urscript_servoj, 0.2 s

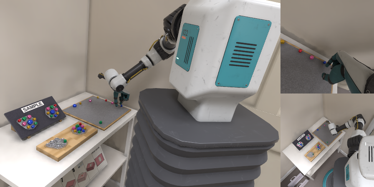R joints -43 63 94 38 -81 153, 103 -623 46, 0 0 -100, -74 -67 0, 12, tips 15 28 125, 15 66 125, 7 43 74, -10 40 66, -22 39 59. Torso joints 454. Base. Camera 316 467 591, -27 -88 -38, -96 23 15
servoj([-0.7458, 1.0993, 1.6471, 0.6619, -1.4153, 2.6660])
rq_move(224)
set_thumb([0.015, 0.028, 0.125])
set_index([0.015, 0.066, 0.125])
set_middle([0.007, 0.043, 0.074])
set_ring([-0.010, 0.040, 0.066])
set_little([-0.022, 0.039, 0.059])
set_torso([0.454])
set_base([0.000, 0.000, 0.0000])

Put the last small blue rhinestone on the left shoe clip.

servoj([-0.7456, 1.1463, 1.5483, 0.8169, -1.3860, 2.7223])
rq_move(225)
set_little([-0.022, 0.039, 0.060])
set_base([0.000, 0.000, 0.0002])
